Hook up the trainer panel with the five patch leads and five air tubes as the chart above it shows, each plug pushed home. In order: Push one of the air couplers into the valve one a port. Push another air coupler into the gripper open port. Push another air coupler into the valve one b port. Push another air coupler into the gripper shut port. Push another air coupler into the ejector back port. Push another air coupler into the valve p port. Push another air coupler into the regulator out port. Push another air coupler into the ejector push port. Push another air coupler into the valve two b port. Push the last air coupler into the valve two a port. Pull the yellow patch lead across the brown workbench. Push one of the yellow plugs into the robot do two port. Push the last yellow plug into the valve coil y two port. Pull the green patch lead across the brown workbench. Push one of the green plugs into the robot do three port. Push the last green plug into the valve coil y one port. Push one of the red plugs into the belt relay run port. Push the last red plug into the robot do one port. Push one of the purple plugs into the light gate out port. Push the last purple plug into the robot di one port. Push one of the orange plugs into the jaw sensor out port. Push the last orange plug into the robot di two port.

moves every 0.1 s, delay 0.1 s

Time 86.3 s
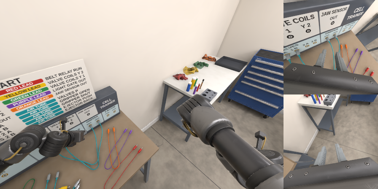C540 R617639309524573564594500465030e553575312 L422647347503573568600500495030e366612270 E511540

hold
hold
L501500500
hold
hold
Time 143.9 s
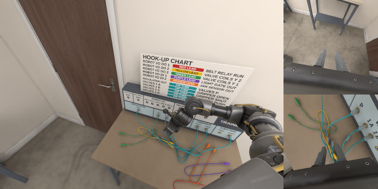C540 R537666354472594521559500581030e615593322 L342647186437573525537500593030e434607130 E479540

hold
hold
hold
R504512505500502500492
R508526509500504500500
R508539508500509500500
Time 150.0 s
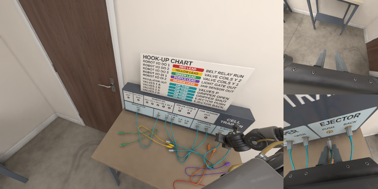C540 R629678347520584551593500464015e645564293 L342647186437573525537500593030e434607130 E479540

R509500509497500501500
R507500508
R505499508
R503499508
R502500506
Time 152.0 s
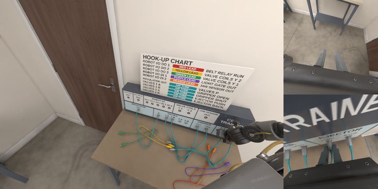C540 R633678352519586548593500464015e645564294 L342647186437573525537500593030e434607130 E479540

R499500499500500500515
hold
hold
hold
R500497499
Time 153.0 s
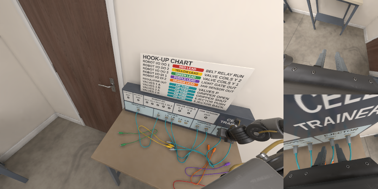C540 R629670350516586549595499469030e646556294 L342647186437573525537500593030e434607130 E479540

R441492501496471501500
R443496499496469500500
R445496498496468500500
R447496497496467500500
R448496496496467499500
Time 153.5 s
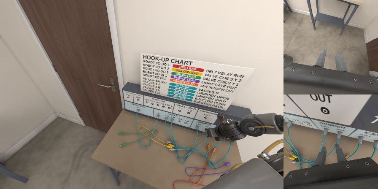C540 R602665350493589546599499516030e645557294 L342647186437573525537500593030e434607130 E479540

R448496496496467499500
R449496496496468498500
R449496497497468498500
R448496496497468498500e484531519
R447496496497468497500e479533525
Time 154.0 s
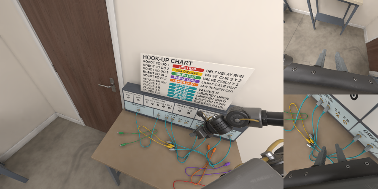C540 R578664348474591531577499564030e642568298 L342647186437573525537500593030e434607130 E479540

R446496496497470497500
R448498496498474497500
R453502497499479498500
R466511498499486498500
R479518498499491499500
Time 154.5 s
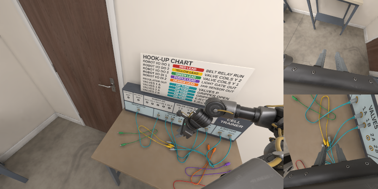C540 R554662346467593515540500592030e630584311 L342647186437573525537500593030e434607130 E479540

R491515498
hold
hold
hold
hold
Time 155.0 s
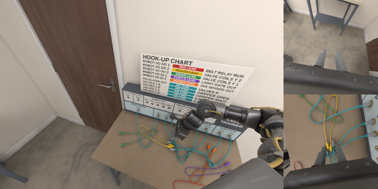C540 R548667346467594511532500595030e625589314 L342647186437573525537500593030e434607130 E479540

R493507505500500500493
R487516509500501500500
R487529509500504500500
R494537505500507500500
R499539501500508499500
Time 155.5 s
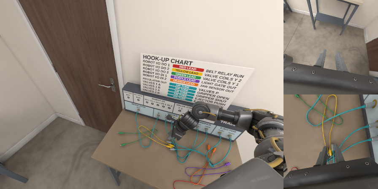C540 R544675349468594512535500594023e621594315 L342647186437573525537500593030e434607130 E479540

R501535500501507500500
R501528500501504500500
R502522499
R507513497
R513506494
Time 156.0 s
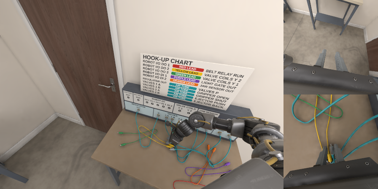C540 R545689349469594514542500591023e618602312 L342647186437573525537500593030e434607130 E479540

R513501495
R507501496
hold
hold
hold
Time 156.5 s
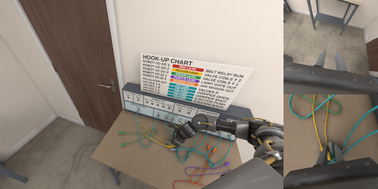C540 R548689347469594515542500591023e621601310 L342647186437573525537500593030e434607130 E479540

R500504500500497500500
R499506500500494500500
hold
hold
R503505500
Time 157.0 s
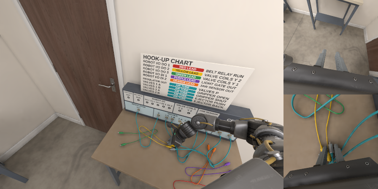C540 R547690348467594514538500593023e621602310 L342647186437573525537500593030e434607130 E479540

hold
hold
R500500500
hold
hold
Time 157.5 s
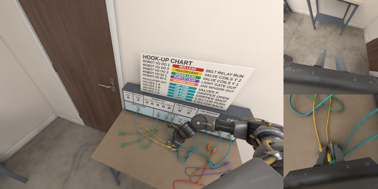C540 R548691347468594513537500593023e620602310 L342647186437573525537500593030e434607130 E479540

R500500500500499500500
hold
hold
hold
hold
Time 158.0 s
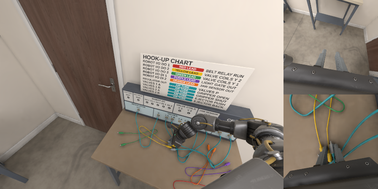C540 R548691347468594513537500593023e620602310 L342647186437573525537500593030e434607130 E479540

hold
R500500501500500500477
R501500502
hold
R501500502
R500496501
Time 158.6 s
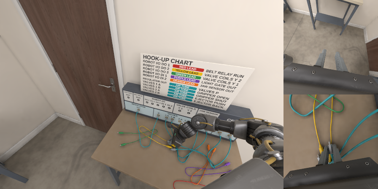C540 R548691348468594513537500593014e620602310 L342647186437573525537500593030e434607130 E479540

R500492501
R500487501
R500485500
R500488500
hold
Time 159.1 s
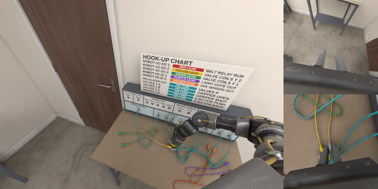C540 R548686348468594513537500593014e621600311 L342647186437573525537500593030e434607130 E479540

hold
hold
hold
hold
R502486501500502500500
R505473503500505500500
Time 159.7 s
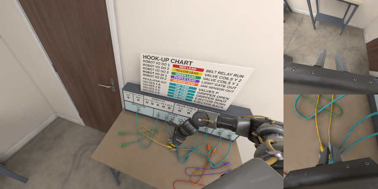C540 R548686348468594513537500593014e622599311 L342647186437573525537500593030e434607130 E479540

R508466506501513501500
R508470507501522502500
R511475508501528503500
R513480509501530503500
R515485511502530502500
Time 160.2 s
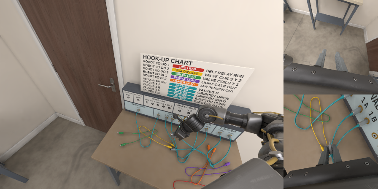C540 R552672351471593524563500578014e627592310 L342647186437573525537500593030e434607130 E479540

R516489511503530502500
R518493512503531502500e504494498
R519495511503531502500
R519497512503531501500
R519498512503530501500
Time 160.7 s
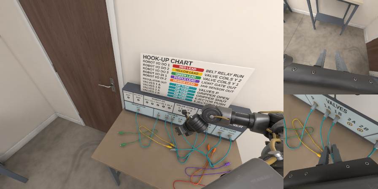C540 R561668356484591539593500538014e630589308 L342647186437573525537500593030e434607130 E479540

R520500512503530500500
R521501512503530500500
R521504512503530500500
R522507514503530499500
R521514515503527499500
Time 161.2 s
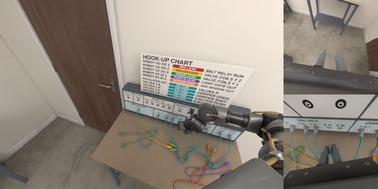C540 R571668362505588547599500489014e627592310 L342647186437573525537500593030e434607130 E479540

R517520515502522499500
R512525514501513499500
R507524512
R504516507
hold
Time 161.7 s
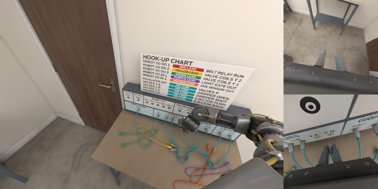C540 R577678369518587546593499464014e621599312 L342647186437573525537500593030e434607130 E479540

R500500500
hold
hold
R505501504
R509501508501501500500
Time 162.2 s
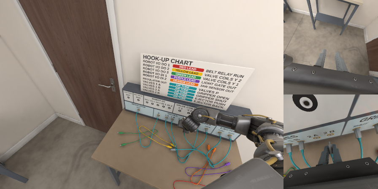C540 R577679369518587546594500465014e621599311 L342647186437573525537500593030e434607130 E479540

R510501510
R507500509
R505499509
R504499508
R502499506
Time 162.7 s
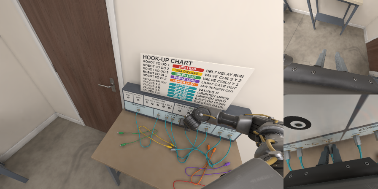C540 R581679373518587547593500464014e622598311 L342647186437573525537500593030e434607130 E479540

hold
hold
hold
R502500505
R502500507
R502500507
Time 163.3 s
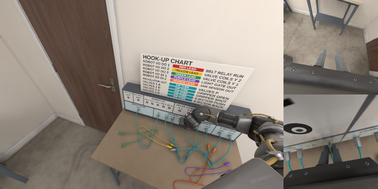C540 R581679374518587546593500464014e622598312 L342647186437573525537500593030e434607130 E479540

hold
R502500506
hold
hold
R501500503501500500514
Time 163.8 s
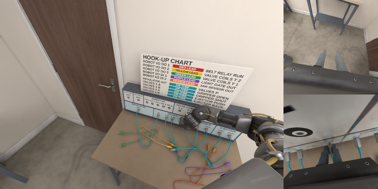C540 R581679375518587546593500464014e622598312 L342647187437573525537500593030e434607131 E479540

R500500501501500500508
R500500500
R499500499
R498500496
R497499494
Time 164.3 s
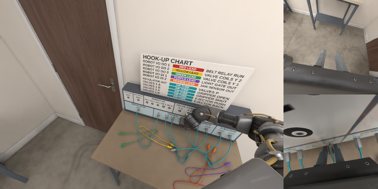C540 R581679374518587547593500464022e622597311 L342647186437573525537500593030e434607130 E479540

R498500495
hold
hold
R500500500
hold
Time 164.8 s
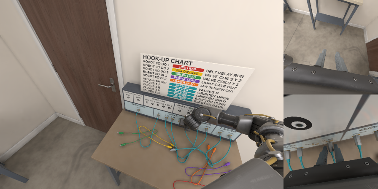C540 R581679373518587547593500464022e622598311 L342647186437573525537500593030e434607130 E479540

R500499499500500500478
hold
R500500500
hold
hold
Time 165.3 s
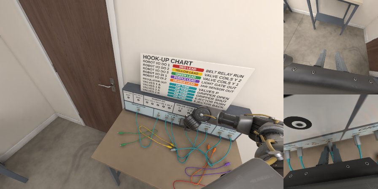C540 R580679373518587547593500464014e623598311 L342647186437573525537500593030e434607130 E479540

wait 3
R501501504e499497503
R503501508
R504501510
R504501512
hold
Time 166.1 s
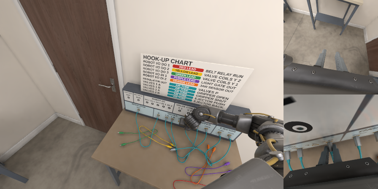C540 R581679375517587546594500465014e623597313 L342648187437573526537500593030e434607131 E479540

R503501508
R502501505
R500501501
R500501500
hold
hold
